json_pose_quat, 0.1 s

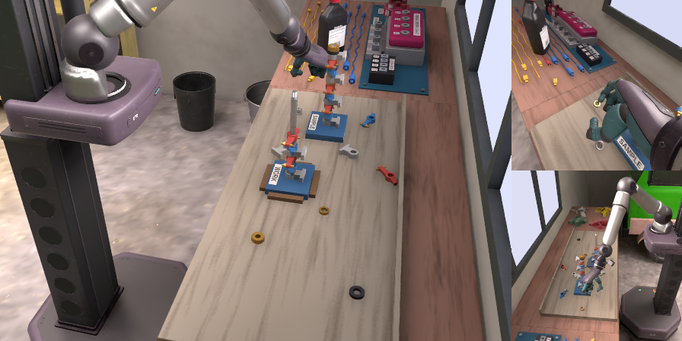R 447 479 121, -20 29 -94, 83 56 0, 21, tips 17 22 107, 17 72 108, 6 44 74, -10 40 66, -21 39 59. Base. Camera 661 -987 864, -20 78 -59, 97 24 0
{"arm": {"position": [0.447, 0.479, 0.121], "rotation": [0.157, -0.463, -0.869, -0.082], "gripper": 0.021, "thumb": [0.017, 0.022, 0.107], "index": [0.017, 0.072, 0.108], "middle": [0.006, 0.044, 0.074], "ring": [-0.010, 0.040, 0.066], "little": [-0.021, 0.039, 0.059]}, "base": [0.000, 0.000, 0.000]}

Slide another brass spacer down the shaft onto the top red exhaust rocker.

{"arm": {"position": [0.473, 0.496, 0.092], "rotation": [0.145, -0.547, -0.819, -0.100], "ring": [-0.010, 0.040, 0.065]}}
